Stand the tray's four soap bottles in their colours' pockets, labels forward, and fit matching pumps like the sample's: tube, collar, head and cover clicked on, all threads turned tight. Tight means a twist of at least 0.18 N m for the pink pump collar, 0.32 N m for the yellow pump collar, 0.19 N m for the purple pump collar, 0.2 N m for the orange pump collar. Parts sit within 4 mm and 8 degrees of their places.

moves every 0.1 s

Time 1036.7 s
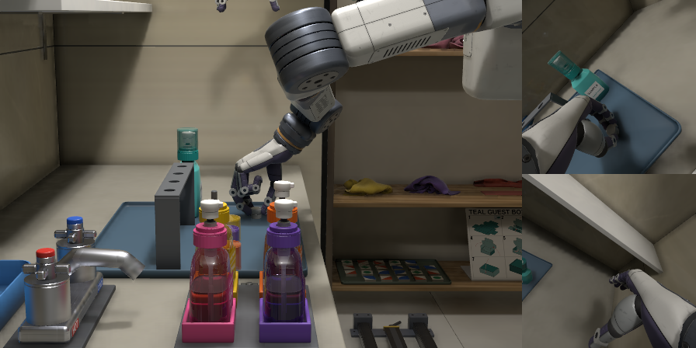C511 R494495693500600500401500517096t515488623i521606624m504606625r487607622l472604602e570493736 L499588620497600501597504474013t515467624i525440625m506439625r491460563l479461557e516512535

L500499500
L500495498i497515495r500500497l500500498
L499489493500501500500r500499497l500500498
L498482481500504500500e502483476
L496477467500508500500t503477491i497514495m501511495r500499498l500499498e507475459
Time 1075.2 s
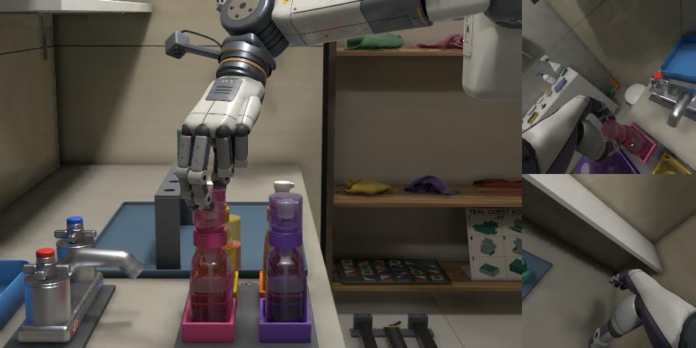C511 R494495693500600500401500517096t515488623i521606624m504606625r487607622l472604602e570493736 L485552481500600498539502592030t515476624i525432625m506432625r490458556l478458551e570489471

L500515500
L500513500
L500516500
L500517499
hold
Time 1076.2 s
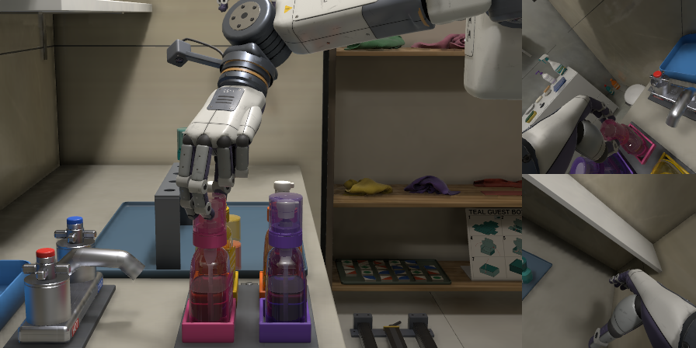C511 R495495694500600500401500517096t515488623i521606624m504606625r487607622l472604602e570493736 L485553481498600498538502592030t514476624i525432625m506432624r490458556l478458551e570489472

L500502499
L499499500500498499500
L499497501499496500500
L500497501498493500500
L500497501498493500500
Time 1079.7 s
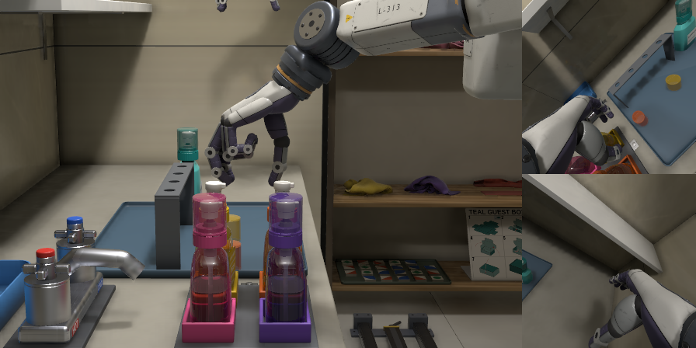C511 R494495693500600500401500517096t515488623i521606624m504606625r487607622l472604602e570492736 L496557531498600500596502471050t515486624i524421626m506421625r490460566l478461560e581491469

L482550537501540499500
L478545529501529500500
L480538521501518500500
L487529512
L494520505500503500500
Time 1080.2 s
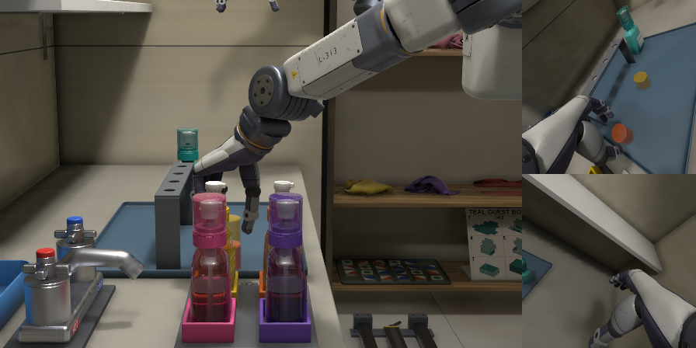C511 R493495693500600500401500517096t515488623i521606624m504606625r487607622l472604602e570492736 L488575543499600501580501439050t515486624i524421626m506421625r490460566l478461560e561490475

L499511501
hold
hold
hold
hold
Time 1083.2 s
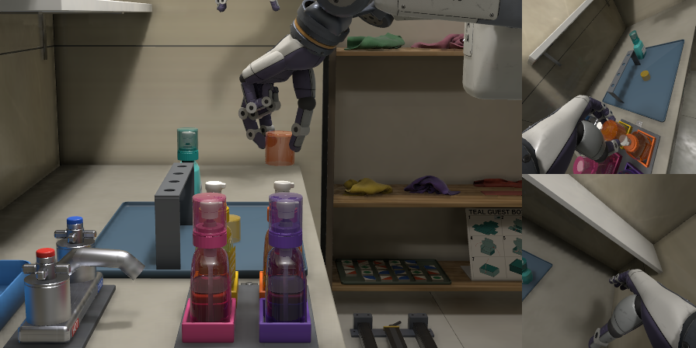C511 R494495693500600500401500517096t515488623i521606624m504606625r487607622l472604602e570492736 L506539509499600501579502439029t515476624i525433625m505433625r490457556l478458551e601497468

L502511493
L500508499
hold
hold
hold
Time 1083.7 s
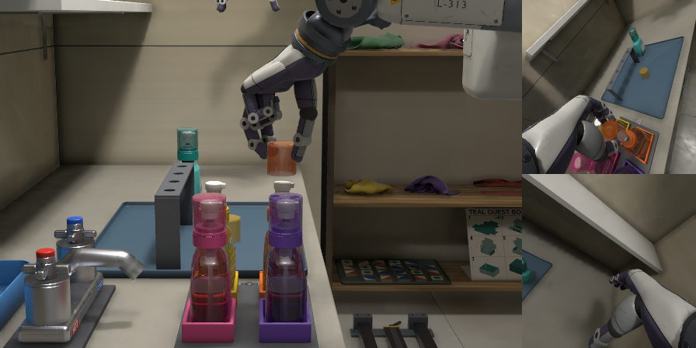C511 R494495693500600500401500517096t515488623i521606624m504606625r487607622l472604602e570492736 L506542509499600501579501439029t515476624i525433625m505433625r490457556l478458551e602498468

hold
L501505499
L501510499
L502516499
L501519499
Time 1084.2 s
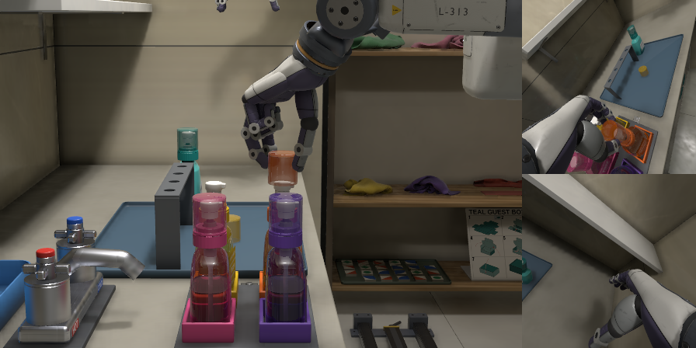C511 R494495693500600500401500517096t515488623i521606624m504606625r487607622l472604602e570492736 L507546508499600501579501439029t515477624i525433625m505433625r490457556l478458551e603497468

L500521499
L500520500t503464486
L500518500e500502500
L500515500
L500514500
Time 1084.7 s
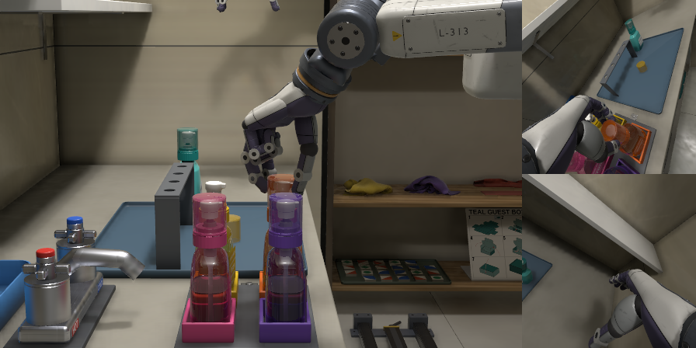C511 R494495693500600500401500517096t515488623i521606624m504606625r487607622l472604602e570492736 L507553508498600501579502439030t514477624i525433625m505433625r490457556l478458551e603498468

L501516500
L500516499
L500515499
hold
hold
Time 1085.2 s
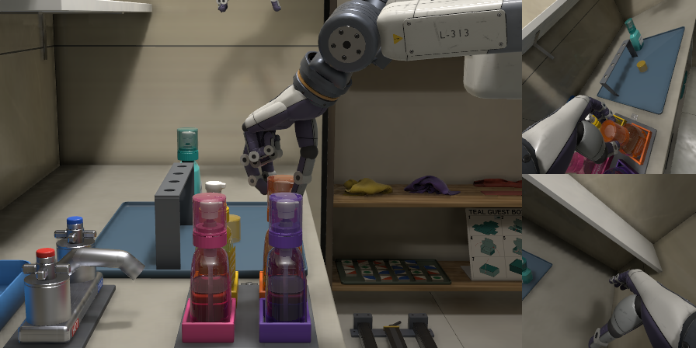C511 R494495694500600500401500517096t515488623i521606624m504606625r487607622l472604602e570492736 L506554509498600501579502439030t513478624i525434625m505433624r490457556l478458551e602497468

L501507499
L501501499500499498500
L501499499501497499500
L501497499501495500500
L501497499501493501500
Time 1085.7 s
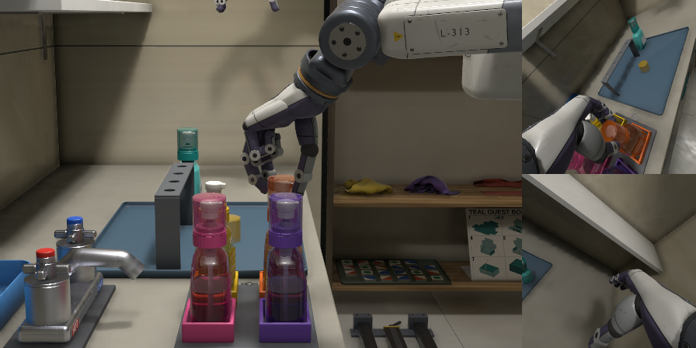C511 R493495693500600500401500517096t515488623i521606624m504606625r487607622l472604602e570492736 L507553508499600501582502443030t513478624i525434625m505433624r490457556l478458551e603497468

L500496499501493502500
L499497500501495502500
hold
hold
hold
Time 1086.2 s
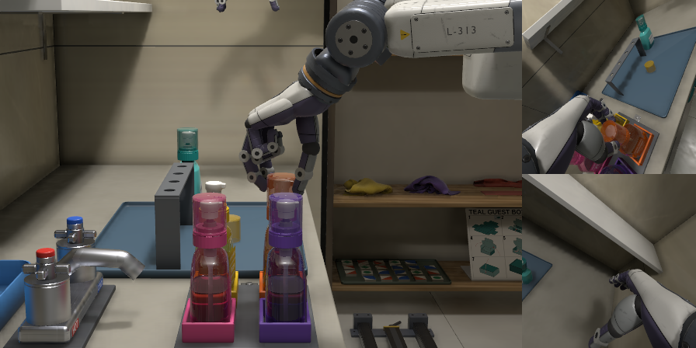C511 R494495693500600500401500517096t515488623i521606624m504606625r487607622l472604602e570492736 L506552508497600502585504447030t513478624i525434625m505433624r490457556l478458551e605497469

hold
L501501500
L501503500t504471491i497514496m500513495
Lt501490498i499505499m500504499
L500501500t500501500i500499500m500499500
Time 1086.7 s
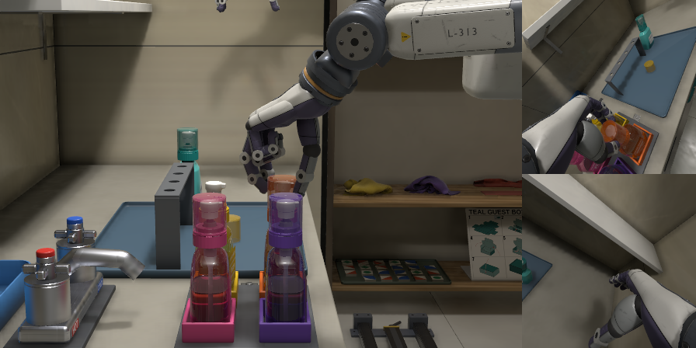C511 R494495693500600500401500517096t515488623i521606624m504606625r487607622l472604602e570492736 L507553508496600502585504447031t513479624i525433625m505432625r490457556l478458551e605497469

Lt500503500i500497500m500497500
Lt500504500i500495500m500495500
Lt501504500i500493500m500493500r500502504l501502503
Lt501502500i499494500m501495500r500501503l500501503
Lt502500500i499497500r500502507l500501504
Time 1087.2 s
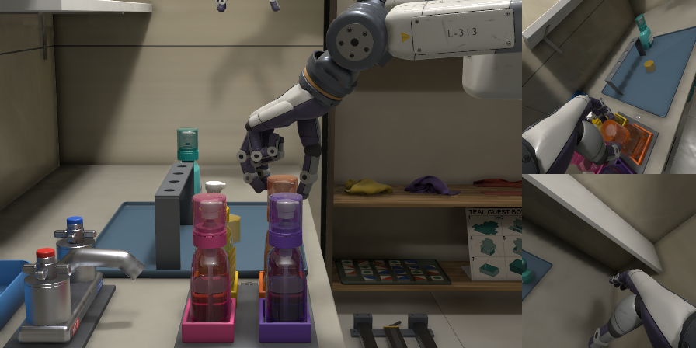C511 R494495693500600500401500517096t515488623i521606624m504606625r487607622l472604602e570492736 L507553508497600502585504447044t514484624i524425625m506424625r490458559l478459554e605497469

L500499500t501502500i499496500m501496500r500500504l500501502
L500491500i500496500r500500504l501502504
L500481500r500500502e500504501
L500472503r500500502l501501503
L498470507
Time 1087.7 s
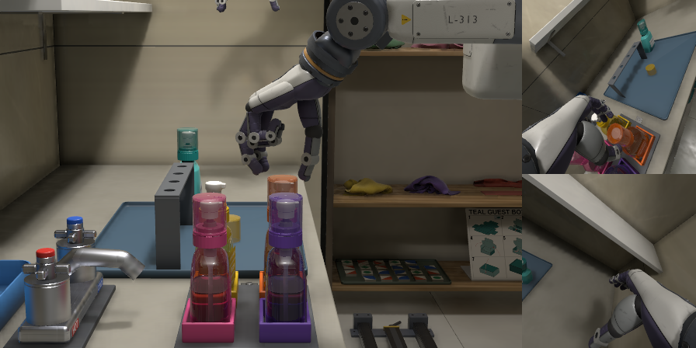C511 R494495693500600500401500517096t515488623i521606624m504606625r487607622l472604602e570492736 L507547508497600502585504447050t514486624i524421625m506421625r490459564l479461558e606498469

L495478519r500501501
L492492531r500501501l500499501
L491510546499502499500
L491523556
L493531562500503499500
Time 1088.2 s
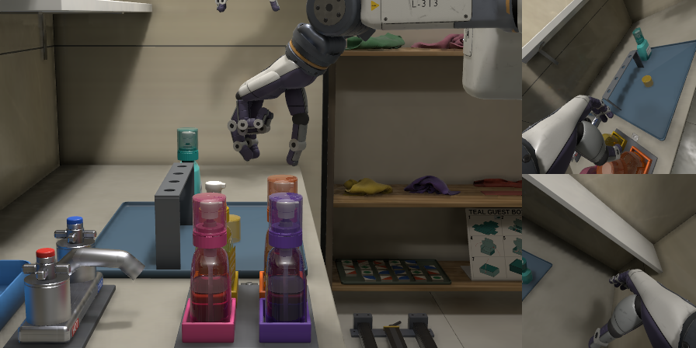C511 R494495693500600500401500517096t515488623i521606624m504606625r487607622l472604602e570492736 L504545524497600501584503446050t515486624i524421625m506421625r490460566l479461560e595494468

L494535563500503500500
L494536564500503500500
L492535564500503500500
L489533564500503499500e425493523
L485532563500503500500e423497531
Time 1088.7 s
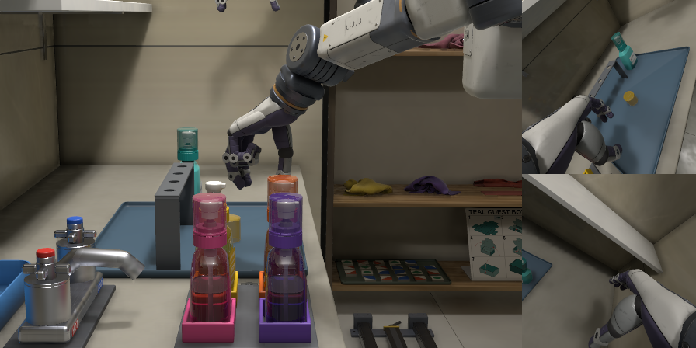C511 R494495693500600500401500517096t515488623i521606624m504606625r487607622l472604602e570492736 L500562554499600501581502442050t515486624i524421625m506421625r490460566l479461560e565489473

L480529561500502500500e424500540
L475526559500502500500
L472519550
L474515539
L482514522
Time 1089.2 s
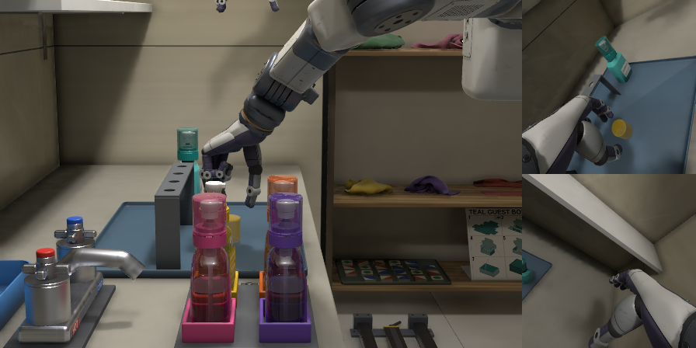C511 R493495693500600500401500517096t515488623i521606624m504606625r487607622l472604602e570492736 L489573579499600500580501440050t515486624i524421625m506421625r490460566l479461560e535491493

L491513510
L497509502
hold
hold
hold
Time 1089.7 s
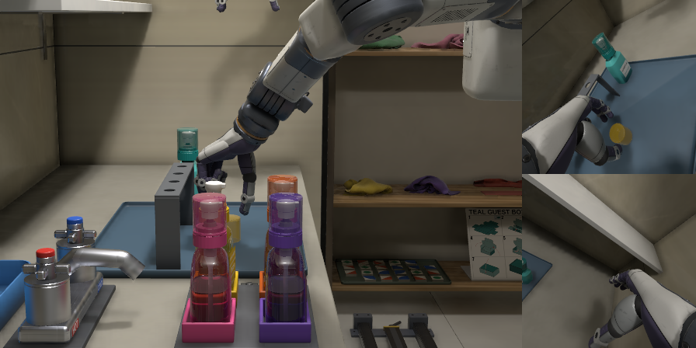C511 R494495693500600500401500517096t515488623i521606624m504606625r487607622l472604602e570492736 L487577582499600501580501440050t515486624i524421625m506421625r490460566l479461560e532494496

hold
L501507499
L501514499500501500500t500495500i500505500m500504500
L501520499
L500519500t500495500i500505500m500504500
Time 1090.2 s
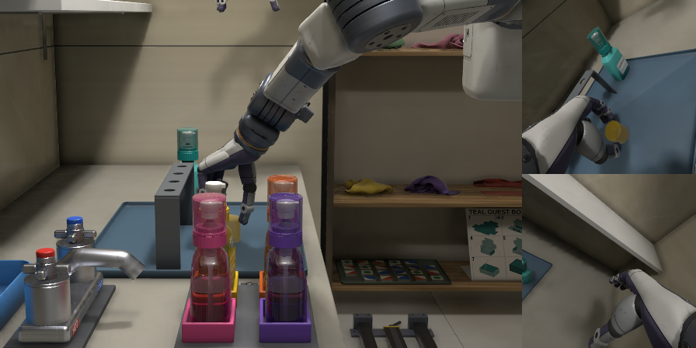C511 R494495693500600500401500517096t515488623i521606624m504606625r487607622l472604602e570492736 L487581582499600501579501439044t515482624i524424625m506424625r490460566l479461560e532496496

L500513500t500496500i500505500m500504500
Lt500496500i500505500m500504500
L500501500t500496500i500505500m500504500
Lt501500500i500502500m500504500
Lt500501500i500499500m500504500
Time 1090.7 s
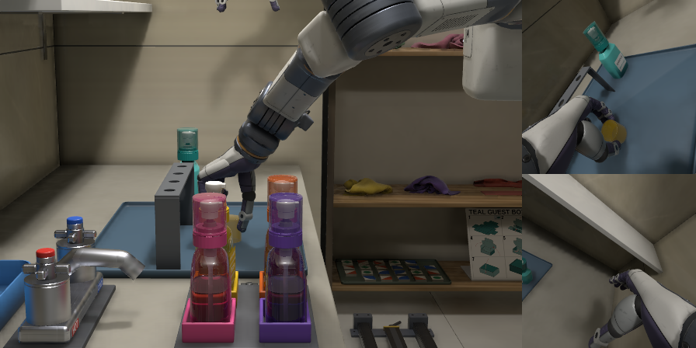C511 R494495693500600500401500517096t515488623i521606624m504606625r487607622l472604602e570492736 L487584582499600501579501439035t515480624i524430626m506430625r490460566l479461560e532498497

Lt501494499i499503499m500502499
Lt501478495i499510498m500507498r500500498l500500498
L501497498t502477494i499511497m500508497r500500497
L502491496t502476493i499512497m499510496r500500497l501500497
L505482487t502476493i498513497m499511496r500500497
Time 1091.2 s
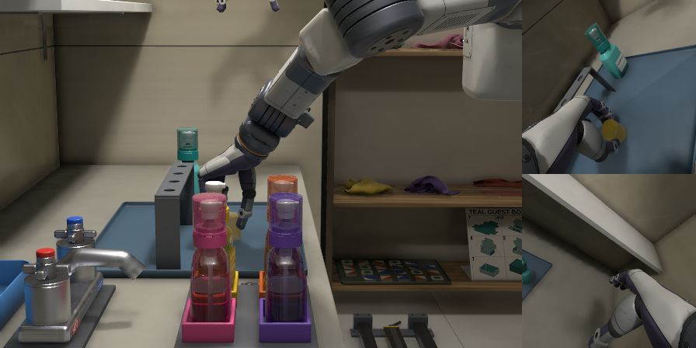C511 R494495693500600500401500517096t515488623i521606624m504606625r487607622l472604602e570492736 L488582581499600501579501439030t515476624i524431625m506430625r490460563l479461557e533497496

L510473474i498514497m499511496r500500497l501499498e522481477
L511466459t503475492i498514496m500511496r500500497l500500498e534474467
L510460449m500512496r500500497l500500498
L505458443t504471490i498516495m500513495l500500498
L500458441t504468488i497517494m500515494r500499497l500499498
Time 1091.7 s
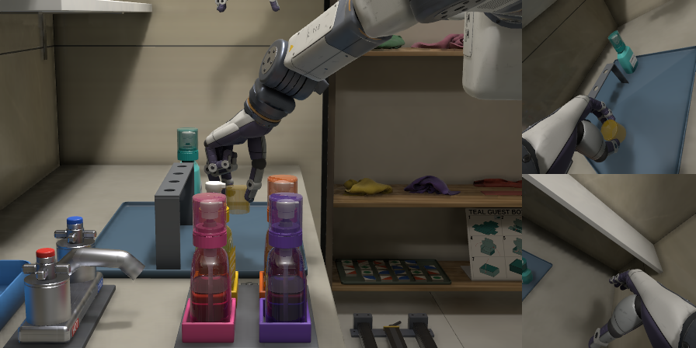C511 R494495693500600500401500517096t515488623i521606624m504606625r487607622l472604602e570492736 L491565560498600501579502439029t514475624i524431625m506431624r490460559l479460553e550487481

L495459440t504467487i497518494l500499498
L492460440l500499498
L489461439r500499499
L489463438
L490466436
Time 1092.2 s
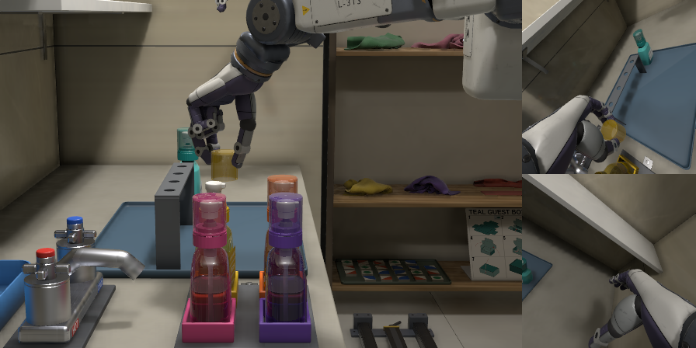C511 R494495693500600500401500517096t515488623i521606624m504606625r487607622l472604602e570492736 L487547531499600501579502439029t514475624i524431625m507431624r490458556l478459551e573489471

L493469436m499516494r499498499
L496476442
L498485451
L499496466
L500506482
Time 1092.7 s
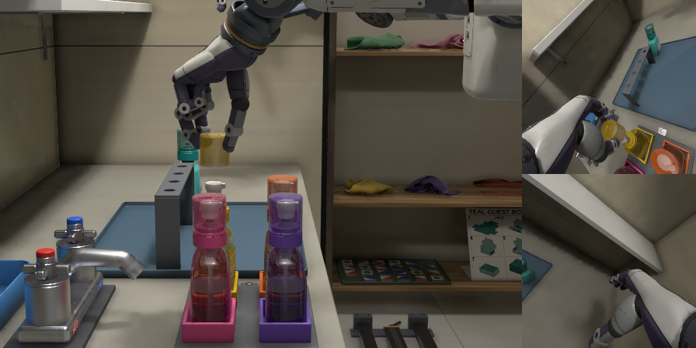C511 R494495693500600500401500517096t515488623i521606624m504606625r487607622l472604602e570492736 L485539508499600501579502439029t514475624i524431625m507431624r490457556l478459551e582491469

L500510494
hold
hold
hold
Lt505468487l500499500
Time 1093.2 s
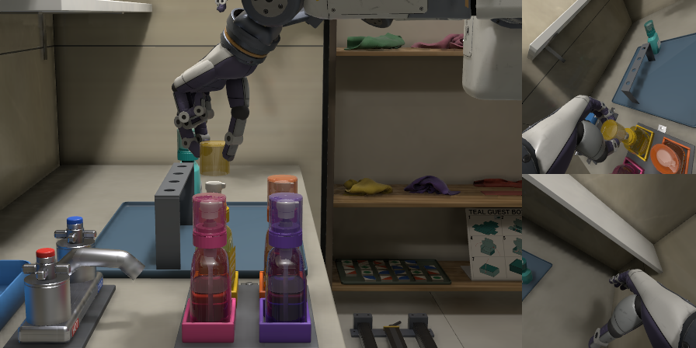C511 R494495693500600500401500517096t515488623i521606624m504606625r487607622l472604602e570492736 L485541507499600501579502439029t514475624i524431625m507431624r490457556l478459551e582491469

hold
hold
L500505501
L499511501
L499517501
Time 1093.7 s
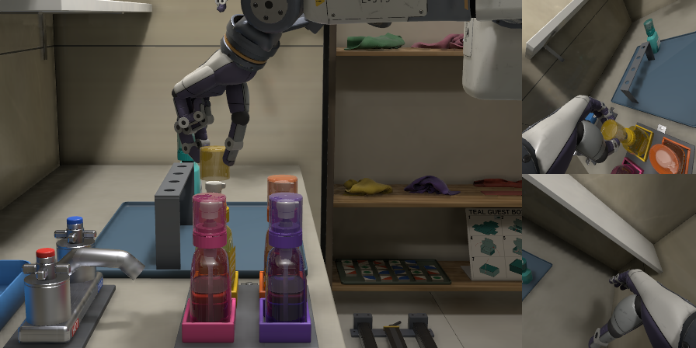C511 R494495693500600500401500517096t515488623i521606624m504606625r487607622l472604602e570492736 L485544508499600501579501439029t515475623i524431625m507431624r490457556l478458551e582491469

L499520501
L500521500
L500521500
L500518500
L500516500
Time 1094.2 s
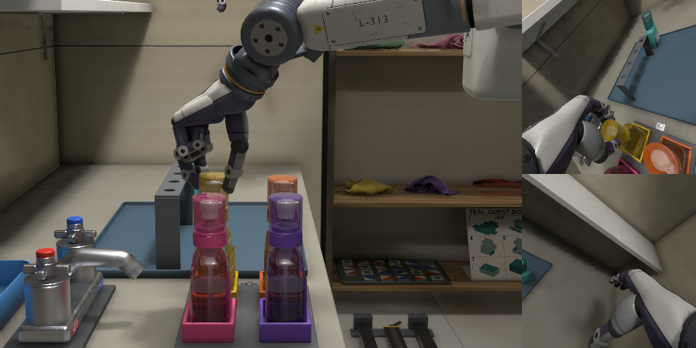C511 R494495693500600500401500517096t515488623i521606624m504606625r487607622l472604602e570492736 L485552508498600501579502439030t515476624i524432625m506431624r490457556l478458551e581491469

L501516499
L500517499
L501517499
hold
hold
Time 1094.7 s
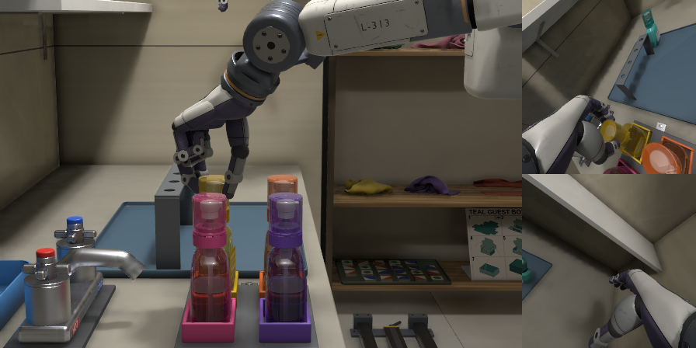C511 R494495694500600500401500517096t515488623i521606624m504606625r487607622l472604602e570492736 L485553508497600501579503439030t514478623i524433624m506432623r490457556l478458551e580491469

hold
hold
L501508499
L501502499500500498500
L501500499500498498500
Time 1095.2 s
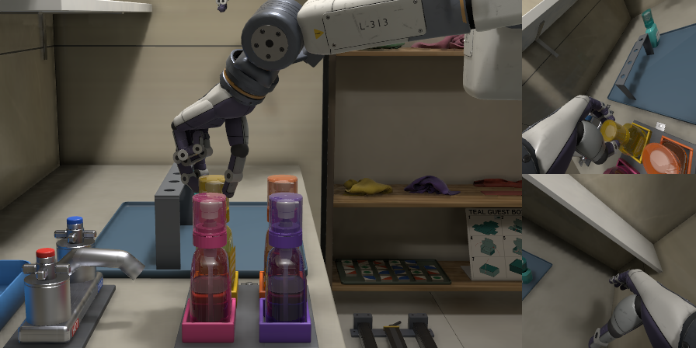C511 R494495693500600500401500517096t515488623i521606624m504606625r487607622l472604602e570492736 L485553508498600501579502439030t514477623i524432624m506432624r490457556l478458551e580491469

L501498500501495500500
L502497500501493501500
L502497501501492502500
hold
hold
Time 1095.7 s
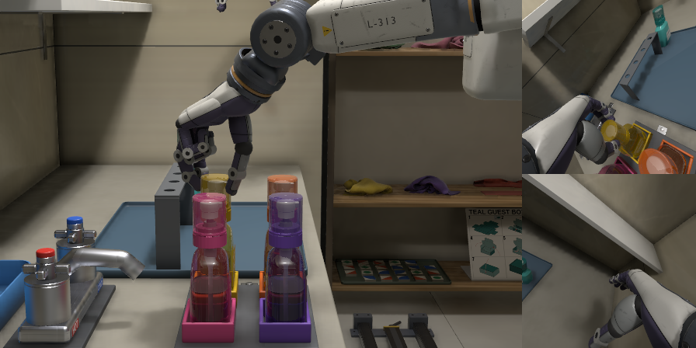C511 R494495693500600500401500517096t515488623i521606624m504606625r487607622l472604602e570492736 L485552508497600502585504447031t514477623i524432625m506432624r490457556l478458551e583492469

L499499500500499500500
hold
hold
hold
L500501500
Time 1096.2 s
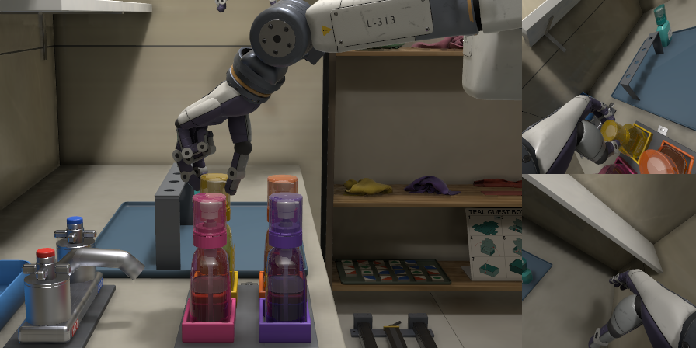C511 R494495693500600500401500517096t515488623i521606624m504606625r487607622l472604602e570492736 L485552508497600502585504448031t514477623i524432625m506432624r490457556l478458551e583492469

L500502500t503473492i498513497m499511496
L500502500t501490498i499504499m500504499
Lt500501500i500499500m500499500
L501501500t500503500i500497500m501497500
Lt500505500i500495500m500495500
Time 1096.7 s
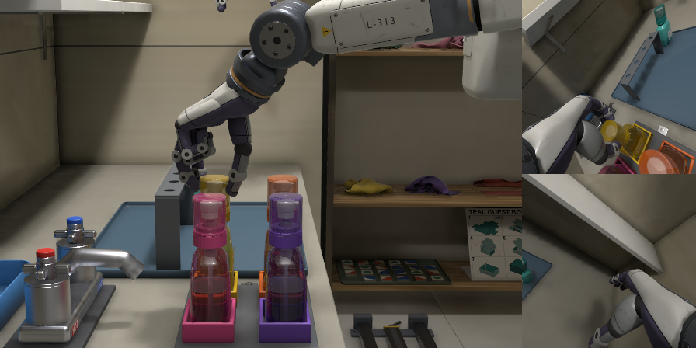C511 R494495693500600500401500517096t515488623i521606624m504606625r487607622l472604602e570492736 L485553508497600502585504448036t514480624i524429625m506429624r490457556l478458551e583492469

Li500494500m500494500r500502504l501502503
Li500496500r500501503l501503504
Lt501500501m500499501r500502507l500501503
L500499500t501503501i500496501m500496501r500501504l500500502
L500493500i500496500r500500504l500500502
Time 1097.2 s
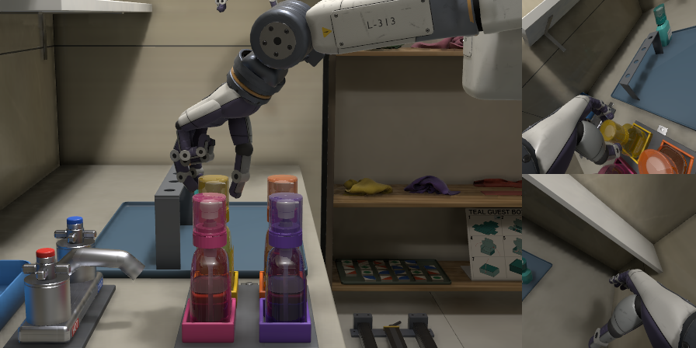C511 R494495693500600500401500517096t515488623i521606624m504606625r487607622l472604602e570492736 L485553508497600502585504448047t515485624i524422626m506422625r490459562l478460555e583492469

L500486500t500502500r500500502
L501476500r500500502l501500502
L501468499r500500502
L501461499r500500502l501500502
L501459500r500501501
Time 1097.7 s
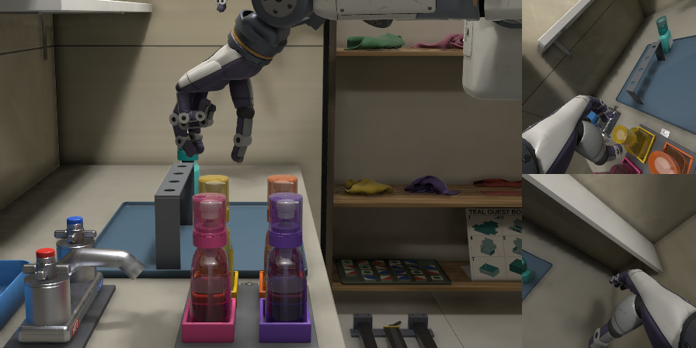C511 R494495693500600500401500517096t515488623i521606624m504606625r487607622l472604602e570492736 L485541508497600502585504448050t515486624i524421625m506421625r490459565l479460558e584492468

L501465500
L501474500l500501501
L501487499
hold
hold
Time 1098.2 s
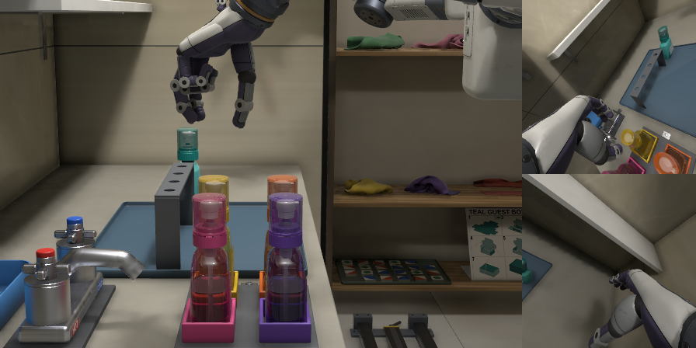C511 R494495693500600500401500517096t515488623i521606624m504606625r487607622l472604602e570492736 L486530508497600502585504448050t515486624i524421625m506421625r490460566l478461559e584491468

hold
hold
hold
hold
hold
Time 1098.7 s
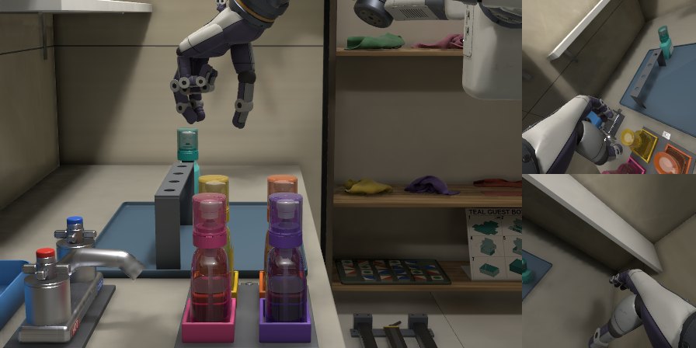C511 R494495693500600500401500517096t515488623i521606624m504606625r487607622l472604602e570492736 L486531508497600502585504448050t515486624i524421625m506421625r490460566l478461559e584491468

hold
hold
hold
hold
hold
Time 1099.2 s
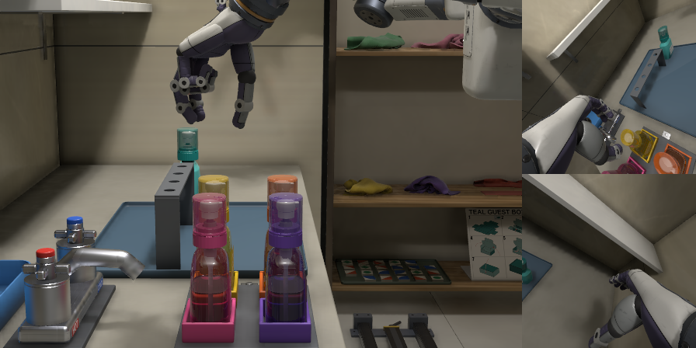C511 R494495693500600500401500517096t515488623i521606624m504606625r487607622l472604602e570492736 L486531508497600502585504448050t515486624i524421625m506421625r490460566l478461559e584491468

hold
hold
hold
hold
hold
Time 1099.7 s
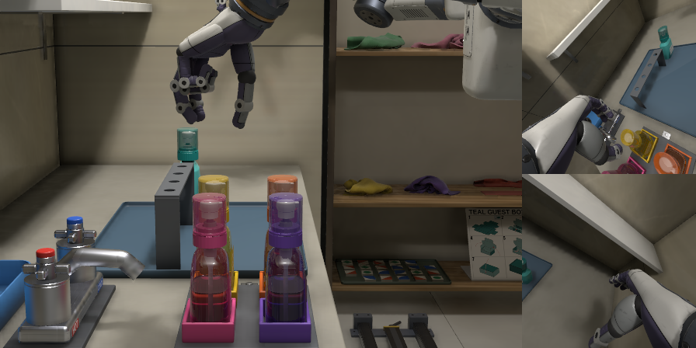C511 R494495693500600500401500517096t515488623i521606624m504606625r487607622l472604602e570492736 L486531508497600502585504448050t515486624i524421625m506421625r490460566l478461559e584491468

done
